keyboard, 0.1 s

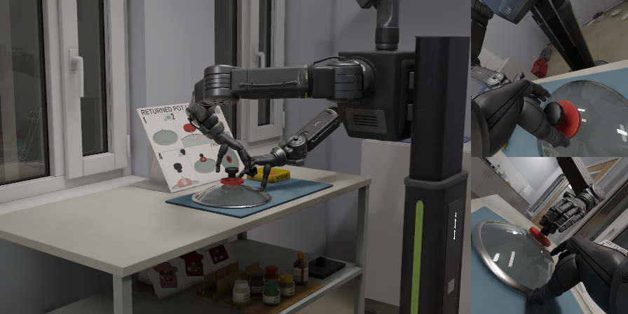R 49 451 2044, -47 85 -22, -78 -52 -35, 54, tips 16 -7 104, 13 83 105, 5 36 62, -8 34 55, -18 32 50. L -8 392 1970, 0 100 0, -100 0 -7, 75, tips 13 5 104, 18 -83 105, 4 -83 105, -10 -83 102, -23 -80 90. Base. Camera 494, 0 18 98, 100 0 0

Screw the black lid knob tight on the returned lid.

R> z3 thumb 0 1 0 L> x1
